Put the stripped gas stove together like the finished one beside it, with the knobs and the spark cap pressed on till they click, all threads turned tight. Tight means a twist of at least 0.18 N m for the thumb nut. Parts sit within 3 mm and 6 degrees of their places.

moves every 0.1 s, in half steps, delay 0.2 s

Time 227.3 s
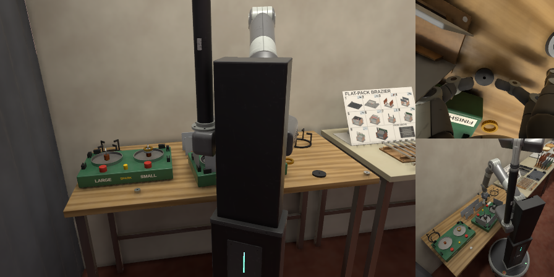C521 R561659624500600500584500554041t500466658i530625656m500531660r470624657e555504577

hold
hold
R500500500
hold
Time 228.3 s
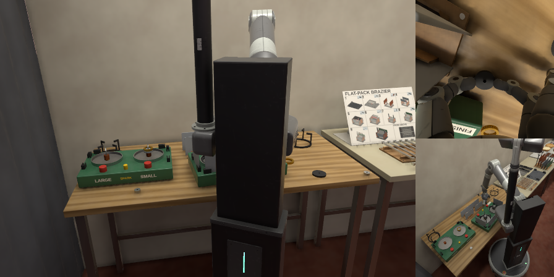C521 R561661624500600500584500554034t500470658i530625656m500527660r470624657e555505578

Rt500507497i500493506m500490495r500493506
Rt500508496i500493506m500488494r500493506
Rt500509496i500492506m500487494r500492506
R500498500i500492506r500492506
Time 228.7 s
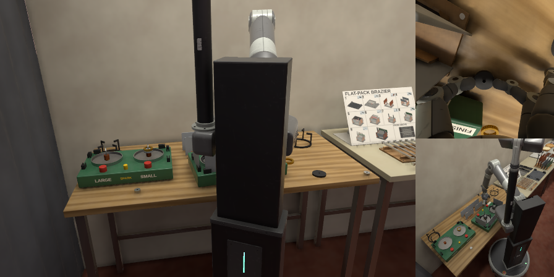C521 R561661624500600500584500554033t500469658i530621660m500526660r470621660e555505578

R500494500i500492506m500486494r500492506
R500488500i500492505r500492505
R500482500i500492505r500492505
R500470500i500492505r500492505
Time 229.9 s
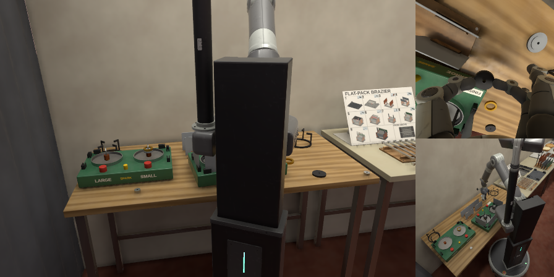C521 R557634623500600501584500554033t500470658i530597675m500526660r470596676e550486564

R400468467
R399476465499498498500
R399480465
R397482465498498501500
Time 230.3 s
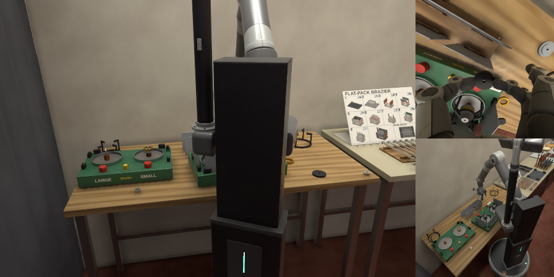C521 R534623615500600500584500555033t500470658i530595676m500526660r470595676e536476553

R397484465
R400486467
R399490465500498500500
R397492464
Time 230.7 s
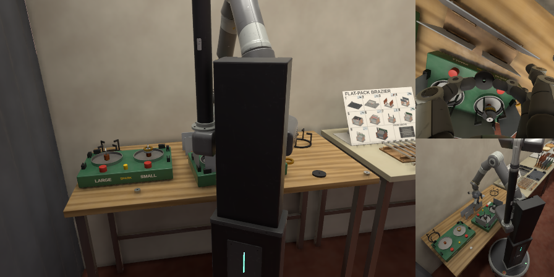C521 R514619609500600500583500556033t500470658i530595676m500526660r470595676e529474548

R397494464
R397496465499498503500
R397498465
R397500464
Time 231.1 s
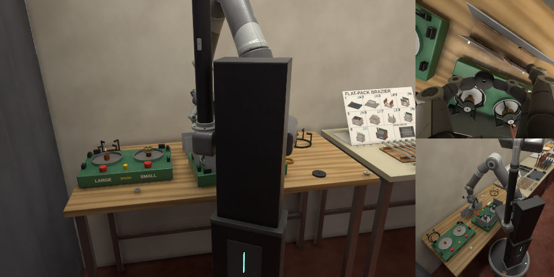C521 R489618600501600500583499556033t500470658i530595676m500526660r470595676e516474542

R397500464500498500500
R397502465
R397504465501498502500
R399508465
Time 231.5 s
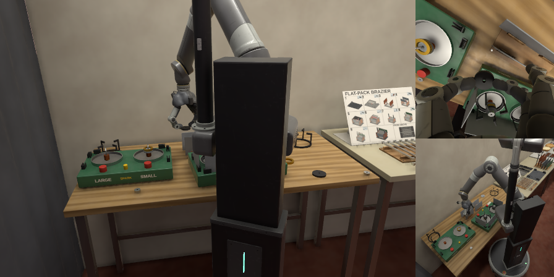C521 R468618593500600500582500557033t500470658i530595676m500526660r470595676e508476540

R399512465e452526495
R399516465500498500500e449532499
R404520467
R425524473501498502500
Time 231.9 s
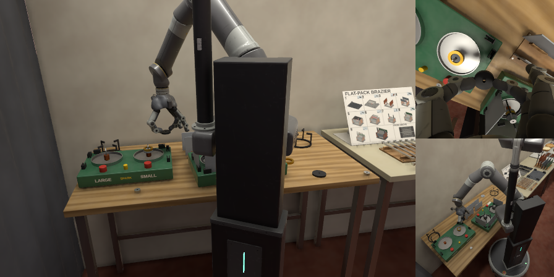C521 R446619586500600500581500558033t500470658i530595676m500526660r470595676e497481538

R449526481
R474524492
R491520499
R500510500
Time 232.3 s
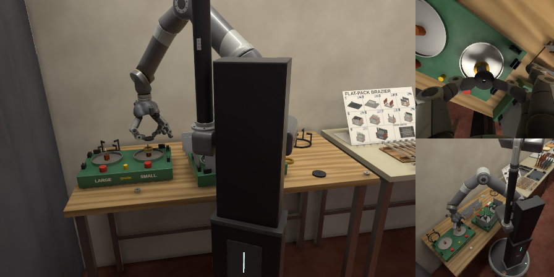C521 R429625580501600500581500559033t500470658i530595676m500526660r470595676e487488538

hold
R502498499
hold
R500500500
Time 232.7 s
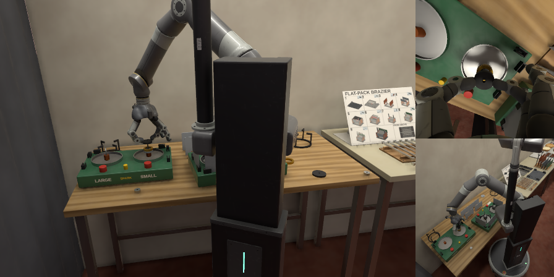C521 R427628580500600500581500559033t500470658i530595676m500526660r470595676e485490538

R500502500
R500506500
R500510500
R500514500
R500514500
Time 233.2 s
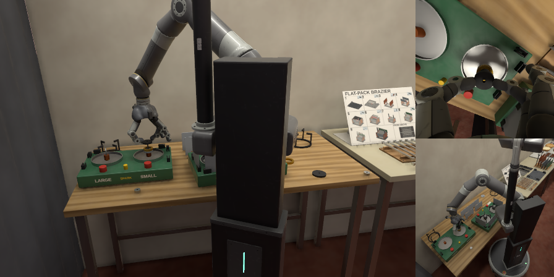C521 R427629580500600500581500559033t500470658i530595676m500526660r470595676e485490539

R500514500
R500514500
R502514499
R502512499
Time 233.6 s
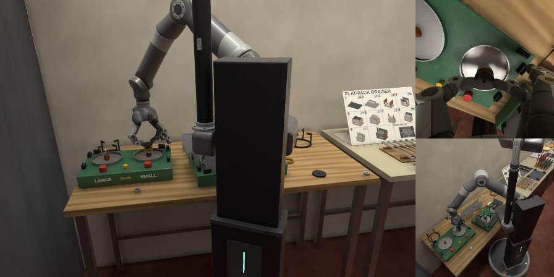C521 R427631580500600500581500559033t500470658i530595676m500526660r470595676e484492539

R502510499
hold
R500500500
hold
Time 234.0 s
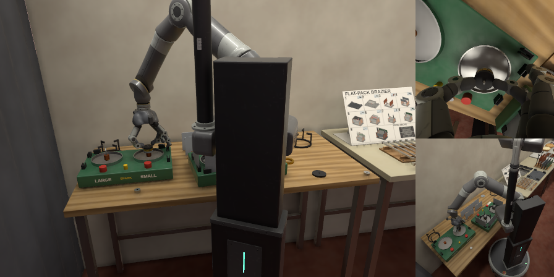C521 R427634580500600500581500559033t500470658i530595676m500526660r470595676e483493540

hold
Rt500505498m500493497
R500498500500498500500t500501500m500499500
Rt500498500m500502500
R500496500t500497500m500503500
R500488500t500495500m500505500
R504478501500498500500t500498500i500514493r500514492
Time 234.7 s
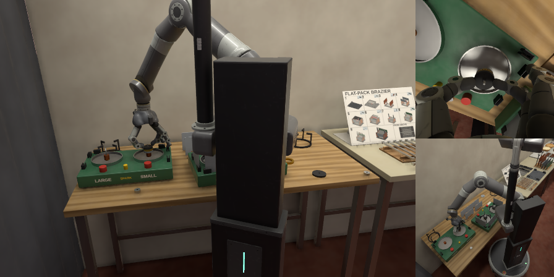C521 R427634580500600500580500560033t500469658i530595676m500526661r470595676e483494540

R520470510500482500500i500520489r500517491
R541468522500466500500i500522486r500517490
R565470537500458500500i500515489r500515490
R585476545499458498500i500511491r500513490
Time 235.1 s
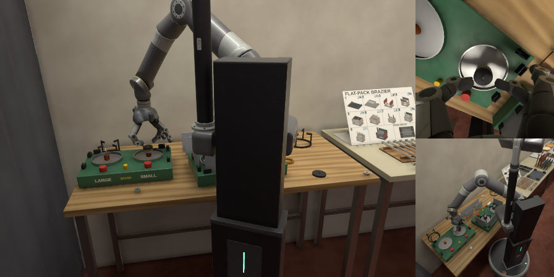C521 R430629581500600500574500567041t500466658i530610669m500531661r470608669e488489541

R593482549499458498500i500507494r500511492
R593488550500458500500
R593490550500458500500
R594492552499456498500i500501499r500501499
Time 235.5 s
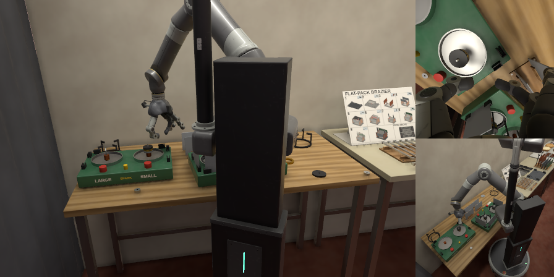C521 R446625590500600501552499585041t500466658i530622659m500531661r470621660e498484545

R593494550499458498500
R593498550500458500500
R595500550500458500500
R593500550500458500500
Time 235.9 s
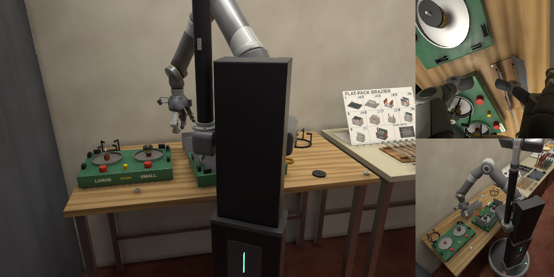C521 R469623602500600501517499598041t500466658i530624657m500531661r470624657e516481553

R593500550500458500500
R593502550500458500500
R593504550500458500500
R593504550499458498500
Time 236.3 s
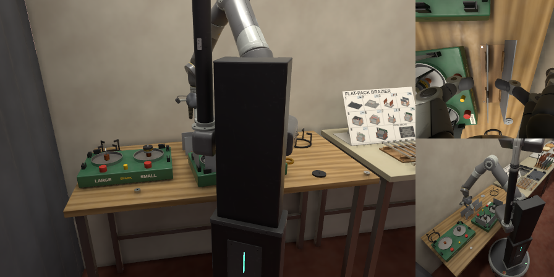C521 R490623613500600501485499599041t500466658i530624657m500531661r470625657e530481558

R593506550500458500500
R593508550500458500500
R596508552502456499500
R593510550502456499500
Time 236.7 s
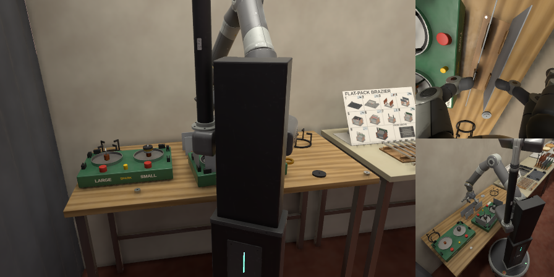C521 R508624623499600500457499590041t500466658i530624657m500531661r470625657e540484562

R591512549500458500500
R593514550500458500500
R593516550502458499500
R593518550502458499500
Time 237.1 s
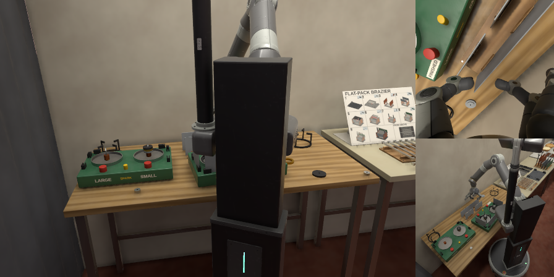C521 R529626634499600500430499571041t500466658i530624657m500531661r470625657e554489566

R591520549500458500500
R591524549500458500500
R591528549502458499500
R588532548502460499500
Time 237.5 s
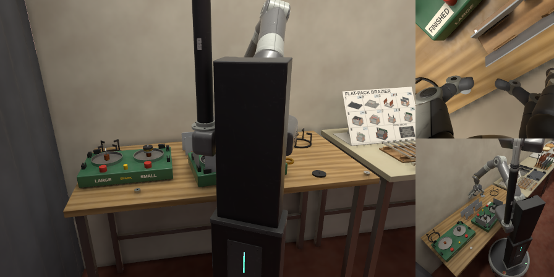C521 R550630645499600500411499545041t500466658i530624657m500531661r470625657e567498571

R584540547502474499500
R581550544502488499500
R565556535
R546556524
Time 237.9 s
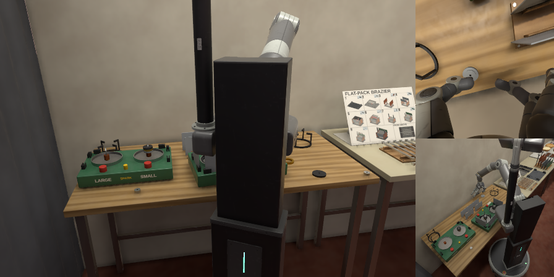C521 R569638656499600500402499519041t500466658i530624657m500531661r470625657e578512575

R524546515
R508532506
R503516501
hold
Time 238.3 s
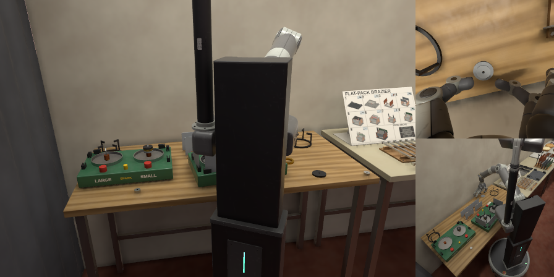C521 R580649661499600500401499517041t500466658i530624657m500531661r470625657e581526579

R500500500500500500500
hold
hold
Rt500497500m500504500
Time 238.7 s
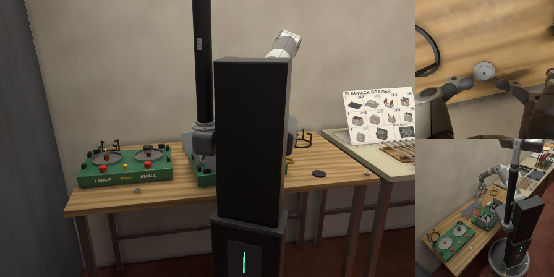C521 R581651662499600500401499517041t500466658i530624657m500531661r470625657e581527580

Rt500493506m500509507
Rm500508507
hold
hold
Rt500499501
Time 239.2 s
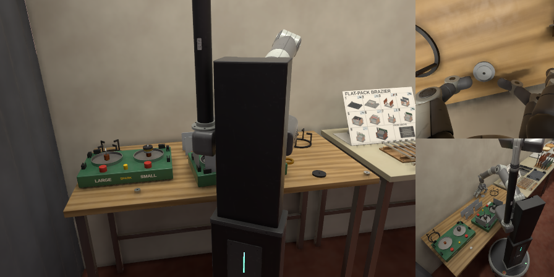C521 R580651662499600500401499517055t500461663i530624657m500539667r470625657e581527580

hold
R499510498
R499520498t500499500
R500526500
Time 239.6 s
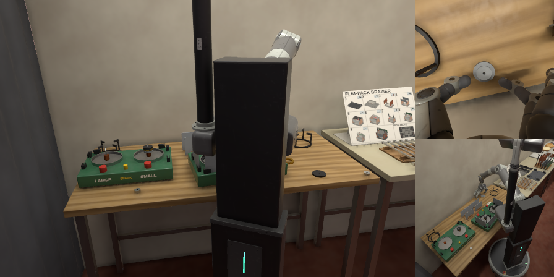C521 R580652662499600500401499517057t500459665i530624657m500540668r470625657e581527580

R501524502
R500524500
R499524498
R500520500
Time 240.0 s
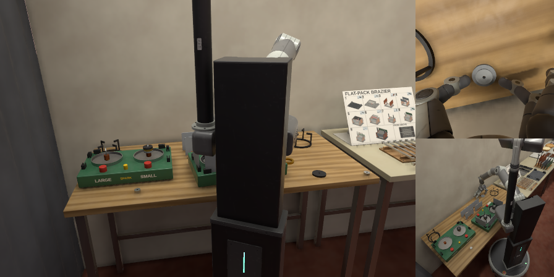C521 R580658661499600500401499517058t500458665i530624657m500540668r470625657e581532581

R498516501
R498510501
hold
Rt500500501
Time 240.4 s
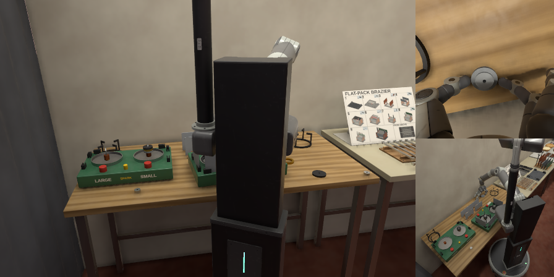C521 R581661662499600500402499517058t500458665i530624657m500540668r470625657e581534581

hold
Rt500502499m500496494
Rt500505493m500495492
Rm500495493
Rm500496497
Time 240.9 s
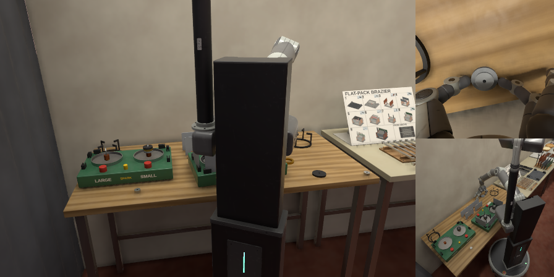C521 R581661662500600500402500517055t500459664i530624657m500537665r470625657e580534582

Rt500502498m500495500
R499498498m500495500
Rt500500503m500499500
Rt500502503i500498502m500494497r500497503
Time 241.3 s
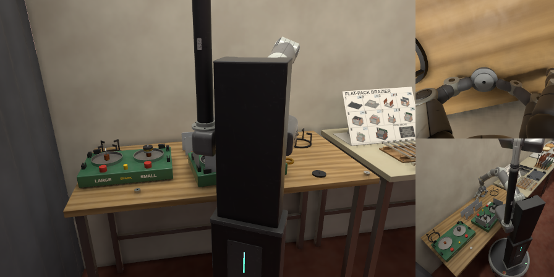C521 R580661662499600500401499517046t500463657i530624657m500533661r470625657e581534582

Rt500507502i500495505m500488495r500493506
Rt500510499i500493506m500484493r500493506
Ri500492506r500492506
Rt500511494i500492506m500484493r500492506
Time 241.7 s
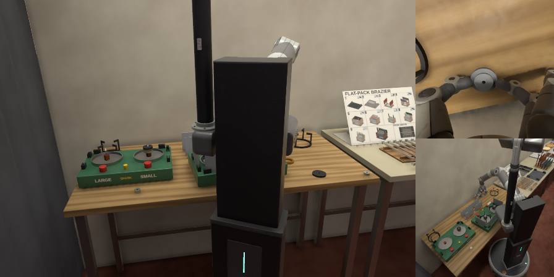C521 R580661661499600500401499517046t500463661i530622659m500532660r470621660e581534582

Ri500492506m500484494r500492506
R500500500i500492505r500492505
Ri500492505r500492505
R500496500i500492505m500484494r500492505
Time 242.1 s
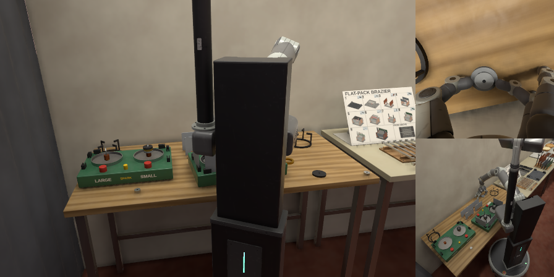C521 R580661661499600500401499517044t500464659i530612667m500531660r470612667e581534582

R500496500i500492505r500492505
R500496500i500492505r500492504
R500494500
R502490499
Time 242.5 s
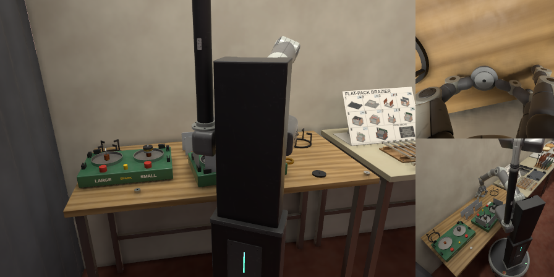C521 R580660662499600500401499517044t500464659i530604672m500531660r470604672e581533581

R500482500i500497501r500495502
R500470500
R500456500e507472489
R500428500i500497501r500498501
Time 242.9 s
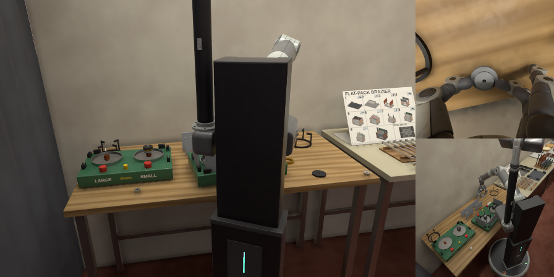C521 R580658662499600500401499517044t500464659i530598675m500531660r470597675e581532581

R502404499
R498392501
R492396496498504501500
R463418483498510501500
